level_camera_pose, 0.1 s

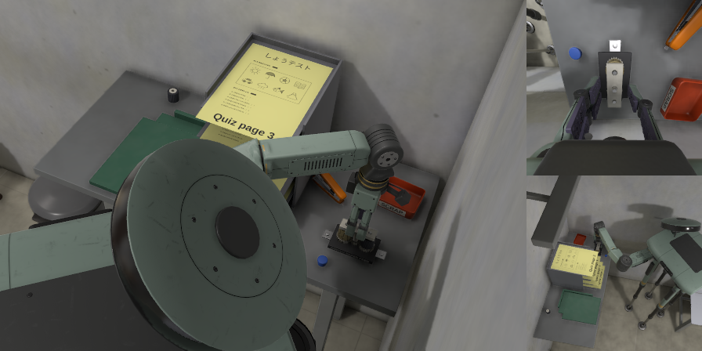R 275 1094 833, -1 100 -1, 40 1 92, 44. Base. Camera 1982, 4 75 66, 100 -5 0
R569773458499600499540501592044 B500500500

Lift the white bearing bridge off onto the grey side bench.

R569776458500600500540500592044
